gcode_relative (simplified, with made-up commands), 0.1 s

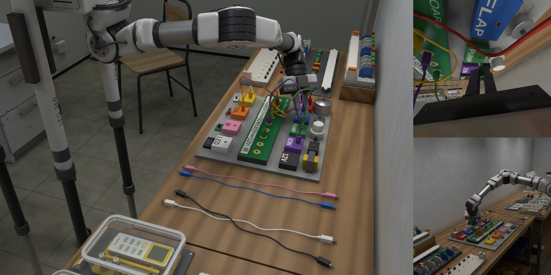R 773 170 76, 31 -58 -76, 88 47 0, 11. Base. Camera 799 -908 677, -25 80 -55, 95 30 0

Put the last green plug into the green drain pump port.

G91 G1 X-0.4 Y-0.2 Z-3.9 A0.0 B0.0 C0.0 S0.0
